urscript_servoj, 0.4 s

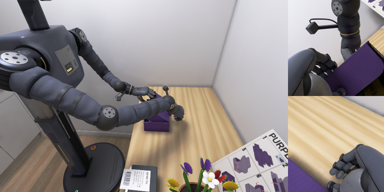R joints 57 10 -72 51 66 -43 33, 646 27 60, -23 39 -89, 96 21 -16, 11, tips 15 35 124, 21 60 125, 4 61 125, -13 61 122, -27 63 110. L joints 14 25 -54 115 -34 -59 59, 512 50 138, 58 -3 -82, -80 18 -57, 29, tips 14 -29 122, 21 -73 125, 4 -73 124, -12 -76 122, -28 -78 109. Torso joints 788. Base. Camera 511 -621 660, -5 82 -57, 100 3 -4
servoj([0.9991, 0.1751, -1.2591, 0.8937, 1.1484, -0.7436, 0.5844]) # right
rq_move(227) # right
set_thumb([0.015, 0.035, 0.124]) # right
set_index([0.021, 0.060, 0.125]) # right
set_middle([0.004, 0.061, 0.125]) # right
set_ring([-0.013, 0.061, 0.122]) # right
set_little([-0.027, 0.063, 0.110]) # right
servoj([0.2460, 0.4366, -0.9487, 2.0052, -0.5988, -1.0269, 1.0286]) # left
rq_move(177) # left
set_thumb([0.014, -0.029, 0.122]) # left
set_index([0.021, -0.073, 0.125]) # left
set_middle([0.004, -0.073, 0.124]) # left
set_ring([-0.012, -0.076, 0.122]) # left
set_little([-0.028, -0.078, 0.109]) # left
set_torso([0.788])
set_base([0.000, 0.000, 0.0000])

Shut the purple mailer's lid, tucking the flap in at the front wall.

servoj([0.9976, 0.1757, -1.2597, 0.8947, 1.1469, -0.7415, 0.5852]) # right
rq_move(215) # right
set_thumb([0.014, 0.030, 0.125]) # right
set_index([0.021, 0.061, 0.125]) # right
servoj([0.1802, 0.4309, -0.9549, 1.9445, -0.7107, -0.9574, 1.1120]) # left
rq_move(114) # left
set_thumb([0.016, -0.010, 0.125]) # left
set_index([0.021, -0.078, 0.126]) # left
set_middle([0.004, -0.077, 0.125]) # left
set_ring([-0.012, -0.077, 0.122]) # left
set_little([-0.028, -0.079, 0.109]) # left
set_base([0.000, 0.000, -0.0005])
